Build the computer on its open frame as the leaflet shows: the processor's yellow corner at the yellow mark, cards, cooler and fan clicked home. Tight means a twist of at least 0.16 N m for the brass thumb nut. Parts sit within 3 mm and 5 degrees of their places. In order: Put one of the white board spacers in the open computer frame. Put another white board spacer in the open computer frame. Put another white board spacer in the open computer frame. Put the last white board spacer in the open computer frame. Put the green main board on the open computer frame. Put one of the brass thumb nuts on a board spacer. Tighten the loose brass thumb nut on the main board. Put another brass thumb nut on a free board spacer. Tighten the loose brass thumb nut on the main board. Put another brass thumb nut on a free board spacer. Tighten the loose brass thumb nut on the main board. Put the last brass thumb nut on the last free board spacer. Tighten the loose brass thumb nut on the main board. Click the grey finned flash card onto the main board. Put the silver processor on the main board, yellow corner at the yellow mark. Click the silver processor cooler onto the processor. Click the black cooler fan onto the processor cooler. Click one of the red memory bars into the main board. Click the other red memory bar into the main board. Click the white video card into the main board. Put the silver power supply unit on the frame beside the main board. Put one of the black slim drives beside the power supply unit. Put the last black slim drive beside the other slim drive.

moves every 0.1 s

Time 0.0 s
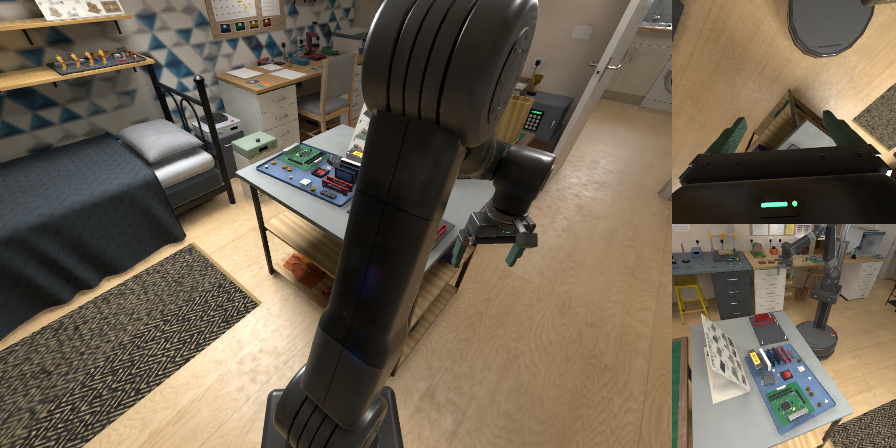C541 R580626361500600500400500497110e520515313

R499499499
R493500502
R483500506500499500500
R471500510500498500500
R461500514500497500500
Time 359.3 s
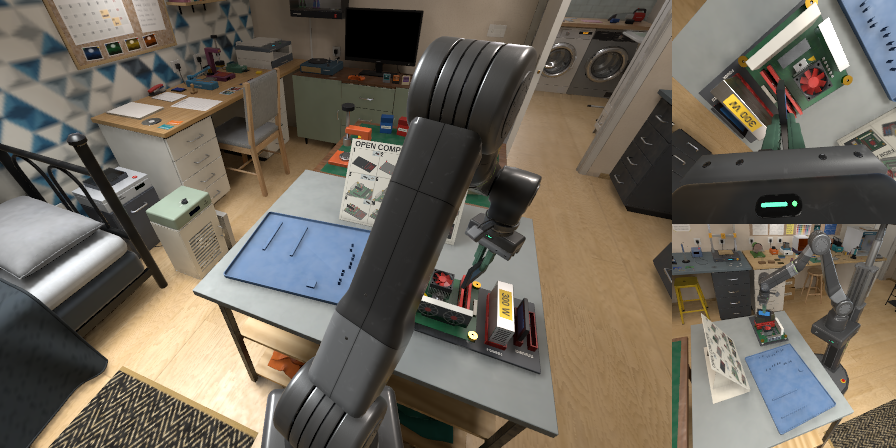C541 R592644374500600500436500577009e534526331

R551494467500478500500
R551495467500478500500
R551498467500479499500
R548508469500480499500
R542521473500482499500
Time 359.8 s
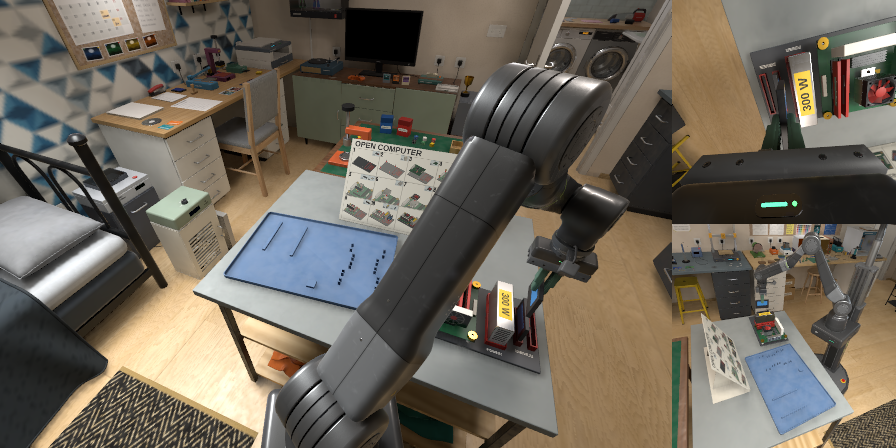C541 R620646357499600501412499547009e549531326

R529532482500488499500
R515536490500494499500
R504532496500497499500
R499523499
R498512500
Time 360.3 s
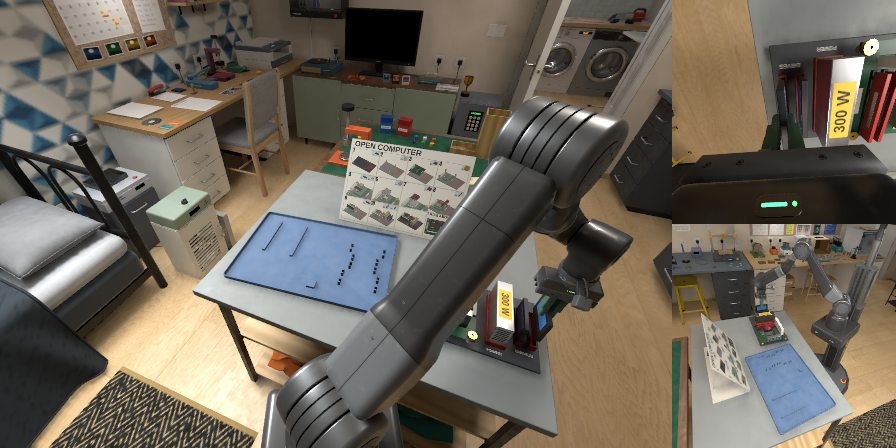C541 R626662353500600500408500538009e561541328

hold
hold
hold
hold
hold
hold
R499499500
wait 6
R499504499500501500500
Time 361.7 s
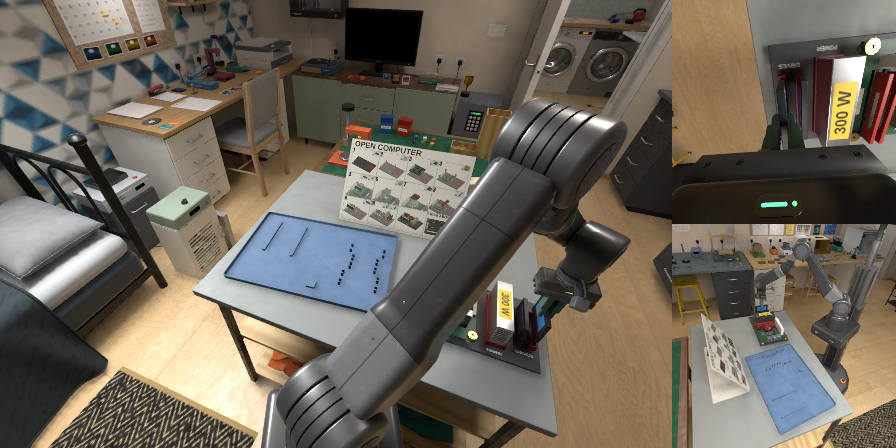C541 R626662353500600501408500538009e561541328

R499509499
R499508499
R499504499
R499504499
R499505499
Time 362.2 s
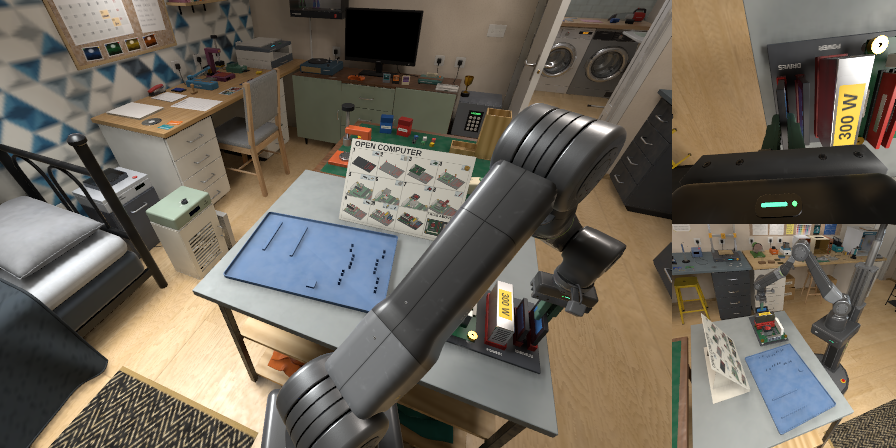C541 R626666353500600500408500539009e563543330

hold
hold
hold
R499503500
R499508500
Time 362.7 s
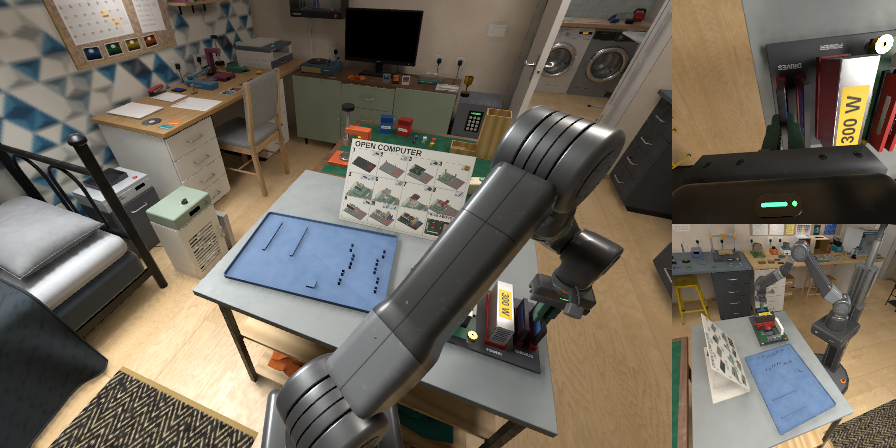C541 R626668353500600500408500539009e563544330

R499508500
R499505499
R499502499
hold
hold
R499500500499500500510
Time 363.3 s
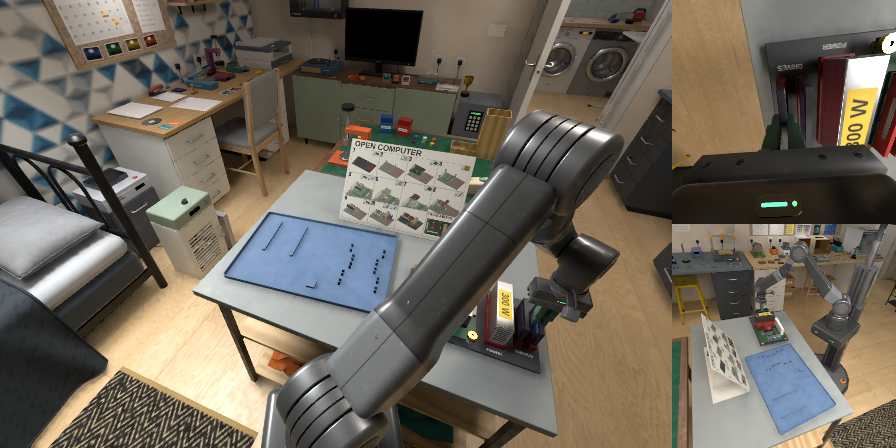C541 R625671353500600500408500539009e564546331

R499500500499500500507
hold
R499500499
hold
hold
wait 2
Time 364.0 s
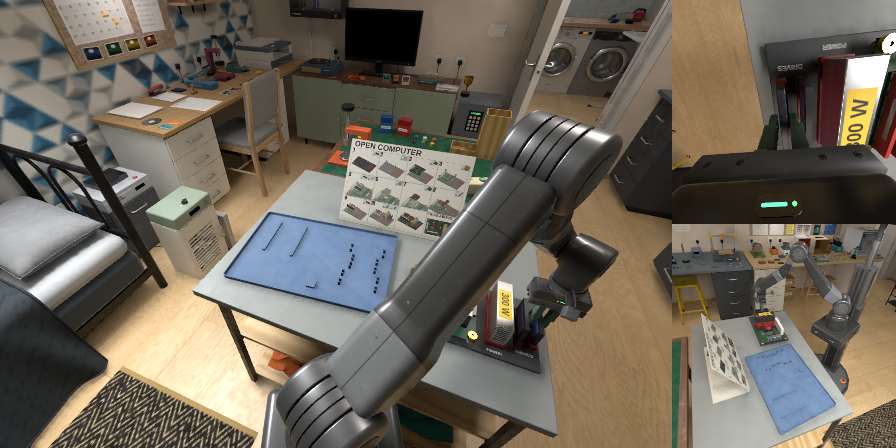C541 R625671353500600499408500539016e564546331

R499488500
R498476500
R494465500
R488458501
R475454502
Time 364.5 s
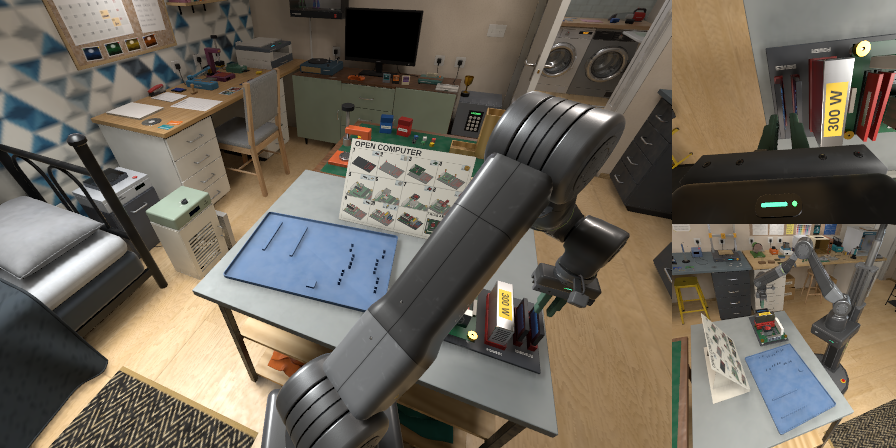C541 R623657353500600500408500539016e557538327

R461456504
R449464506
R443473507
R441477507
R443478507
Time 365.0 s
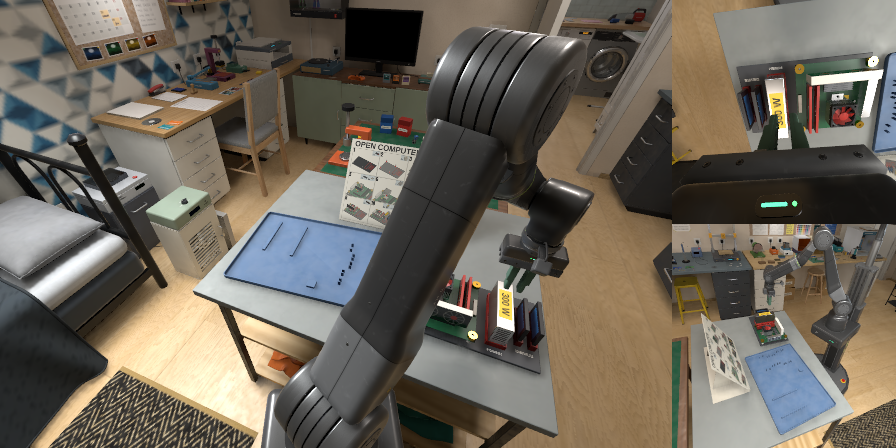C541 R597639356500600500408501539016e534522320

R448480506
R455484505
R466488504
R476491503
R487495501
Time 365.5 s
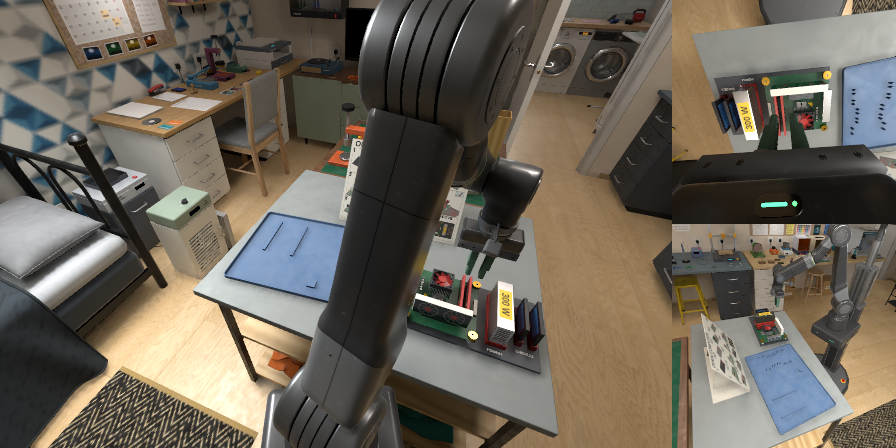C541 R576631359500600500408501539016e519515313

hold
hold
hold
R499499500501500500540
R499499500501500500540
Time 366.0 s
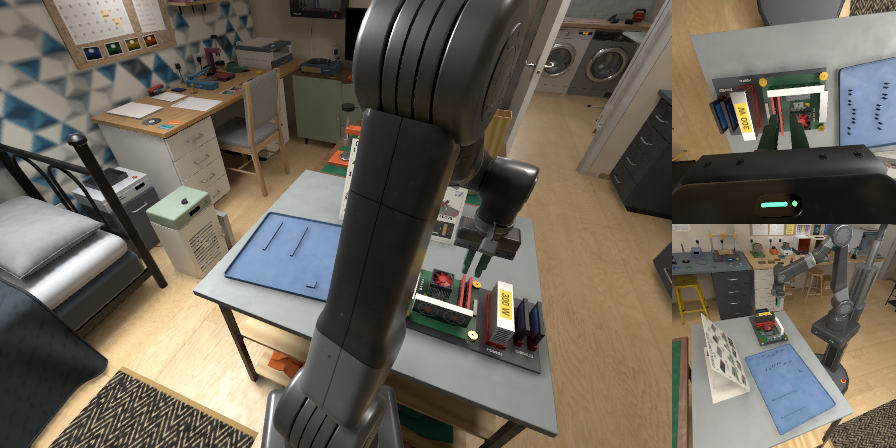C541 R574631359500600500408500539016e518515313

R499499499500500500540
R499500499500500500540
R499500499500500500540
R499499499500500500540
R499499500500500500540
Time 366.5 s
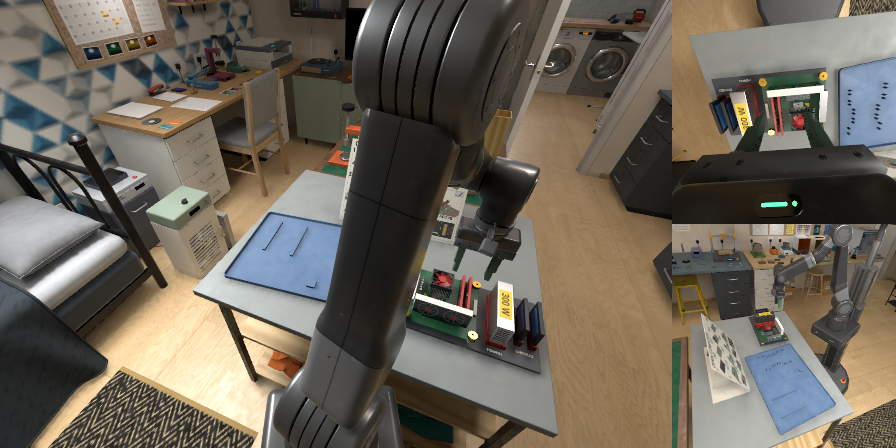C541 R574631359500600500408500539056e518515313

R499499500500500500540
R499500500500500500525
hold
hold
hold
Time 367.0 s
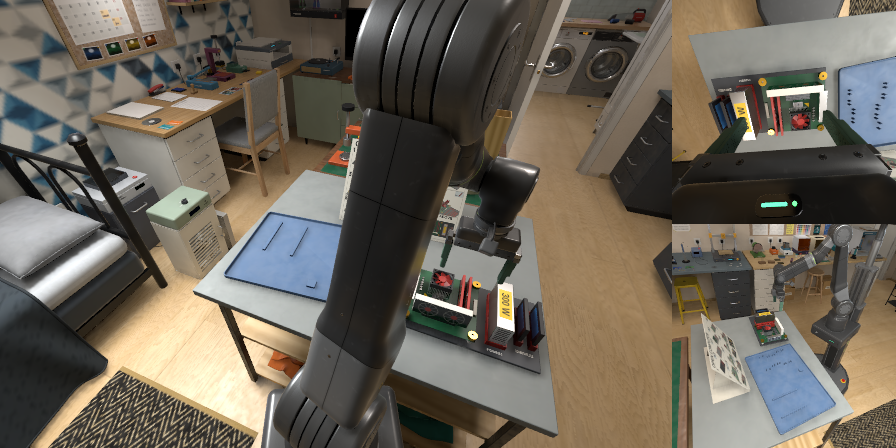C541 R574631359500600500408500539110e519515313

hold
hold
hold
hold
hold
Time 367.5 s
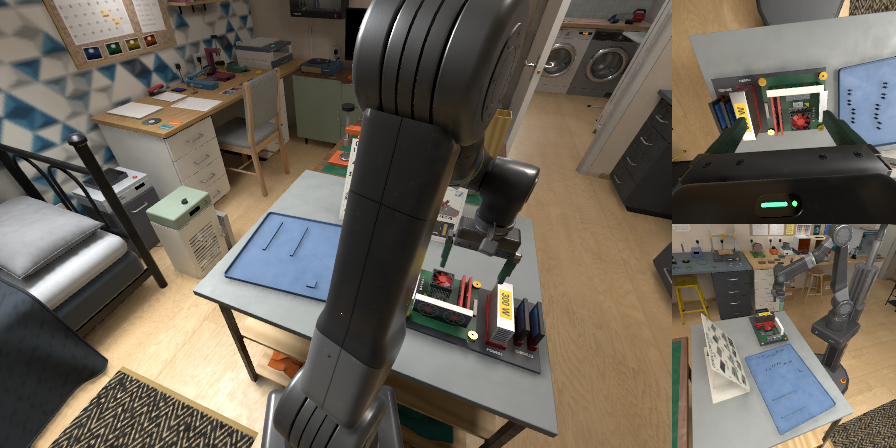C541 R574631359500600500408500539110e519515313

done
